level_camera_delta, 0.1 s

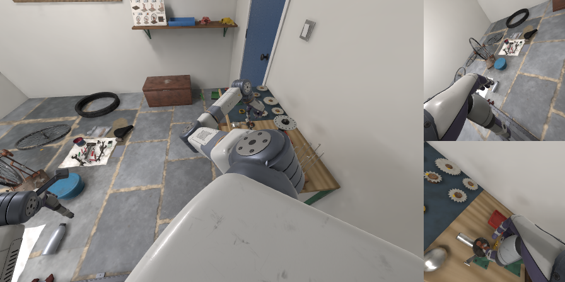R 236 520 641, -1 100 0, 99 1 12, 14, tips 15 26 125, 15 67 125, 7 43 74, -10 40 66, -22 39 59. L -526 518 154, 0 100 0, 88 0 -48, 96, tips 15 12 123, 21 -106 124, 4 -106 125, -13 -107 122, -28 -104 102. Base. Head -61 49. Camera 662, 0 75 66, 100 0 0

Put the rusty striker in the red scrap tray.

R500506501500500500495t501505499i501497500m500500499r500500500l501500499 L500500500 B500500500 E500500
